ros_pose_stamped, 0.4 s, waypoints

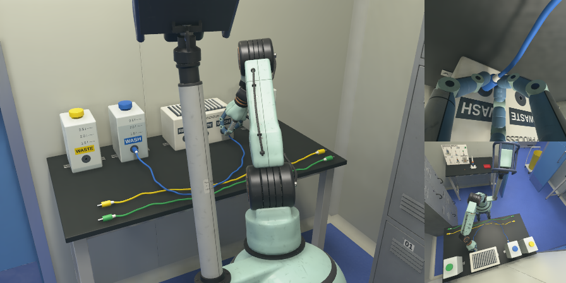R 557 -183 851, 37 22 -90, -10 98 19, 9, tips 0 -16 146, 7 7 144, -3 10 143. Base. Camera -784 523 1521, 82 -39 -43, -43 -90 -1
pose: {position: {x: 0.5570, y: -0.1825, z: 0.8512}, orientation: {x: -0.032, y: 0.975, z: 0.106, w: 0.194}}
gripper: {position: 0.0086}
thumb: {thumb_x: 0.0000, thumb_y: -0.0162, thumb_z: 0.1460}
index: {index_x: 0.0075, index_y: 0.0073, index_z: 0.1440}
middle: {middle_x: -0.0030, middle_y: 0.0098, middle_z: 0.1433}
base: {forward: 0.0000, left: 0.0000, turn_left: 0.000}

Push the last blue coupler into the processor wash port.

pose: {position: {x: 0.5686, y: -0.1822, z: 0.8510}, orientation: {x: -0.034, y: 0.973, z: 0.103, w: 0.203}}
gripper: {position: 0.0172}
thumb: {thumb_x: 0.0000, thumb_y: 0.0105, thumb_z: 0.1301}
index: {index_x: -0.0161, index_y: -0.0096, index_z: 0.1231}
middle: {middle_x: 0.0175, middle_y: -0.0104, middle_z: 0.1225}
